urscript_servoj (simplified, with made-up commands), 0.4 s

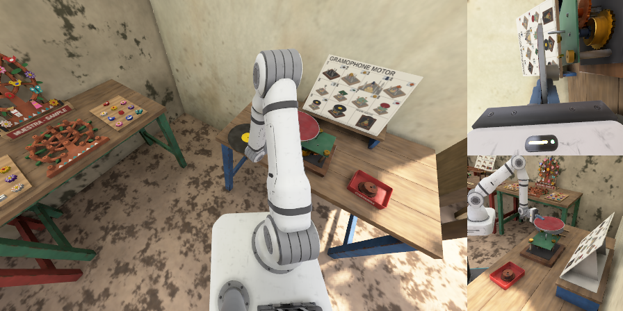R joints -6 44 134 60 -89 89, 542 -144 179, 59 -81 -1, 0 1 -100, 8. Torso joints 539. Base. Camera -3 147 741, 58 -2 -81, -4 -100 0
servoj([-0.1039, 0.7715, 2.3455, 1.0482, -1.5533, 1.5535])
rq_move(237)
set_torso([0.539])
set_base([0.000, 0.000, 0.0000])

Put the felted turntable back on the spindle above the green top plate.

servoj([0.1148, 0.7115, 2.3597, 0.9621, -1.5454, 1.5211])
rq_move(254)
